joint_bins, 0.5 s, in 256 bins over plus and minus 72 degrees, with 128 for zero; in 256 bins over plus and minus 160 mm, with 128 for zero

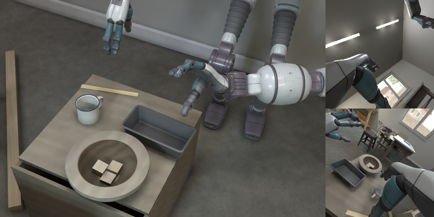R joints -36 57 48 143 41 -48 36, 405 -444 649, 0 0 -100, 100 0 0, 119, tips 21 -14 152, 30 130 154, 6 130 155. L joints 52 23 -65 107 -116 -41 110, 616 -165 674, 92 -39 -8, 4 30 -95, 119, tips 21 14 152, 30 -130 154, 6 -130 154. Torso joints 241. Camera 1464 14 1483, -68 -18 -71, -31 95 5

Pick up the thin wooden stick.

128 128 128 128 128 128 128 255 128 128 128 128 128 128 128 128 128 127 128 128 128 127 127 133 255 128 128 128 128 128 128 128 128 128 128
